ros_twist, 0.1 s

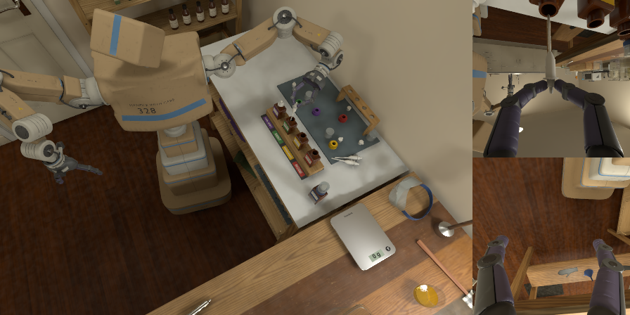R 301 -362 185, 0 0 -100, 0 100 0, 126, tips 0 -74 146, 0 74 147. L 224 546 242, 51 -75 -42, 82 57 -1, 8, tips 0 12 145, 0 -12 146. Base. Camera 823 144 1145, -42 10 -90, 25 97 -1

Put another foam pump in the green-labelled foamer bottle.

right_twist: {linear: {x: 0.000, y: 0.000, z: 0.000}, angular: {x: 0.00, y: 0.00, z: 0.00}}
right_gripper: {position: 0.126}
right_thumb: {thumb_x: 0.000, thumb_y: 0.000, thumb_z: 0.000}
right_index: {index_x: 0.000, index_y: 0.000, index_z: 0.000}
left_twist: {linear: {x: 0.001, y: 0.000, z: -0.117}, angular: {x: 0.00, y: 0.00, z: 0.00}}
left_gripper: {position: 0.000}
left_thumb: {thumb_x: 0.000, thumb_y: 0.000, thumb_z: 0.000}
left_index: {index_x: 0.000, index_y: 0.000, index_z: 0.000}
cmd_vel: {linear: {x: 0.000, y: 0.000}, angular: {z: 0.00}}
